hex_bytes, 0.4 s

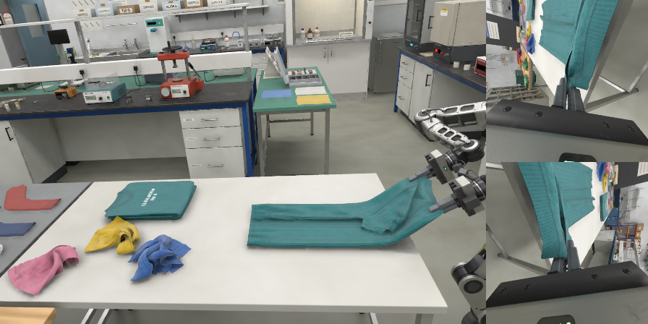R 557 644 1115, -85 52 8, -51 -86 5, 4. L 537 644 918, -85 52 8, 52 85 -5, 5. Base. Camera 1571, -4 42 91, 100 8 0

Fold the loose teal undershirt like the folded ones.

7FFA2065BA8A80280AFFF8045E265857A7FF801F78800800800
